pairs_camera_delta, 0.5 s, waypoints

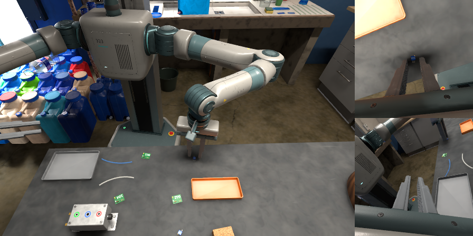R -451 30 614, 82 -11 55, 20 98 -9, 16. L 66 131 716, 1 70 71, -98 -13 14, 28. Base. Camera 624, -1 -70 -71

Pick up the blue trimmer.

L: position x=+0 y=+8 z=+8 rotation rx=+0.1 ry=+0.3 rz=+0.4 | base forward=+0 left=+0 turn_left=+0.0
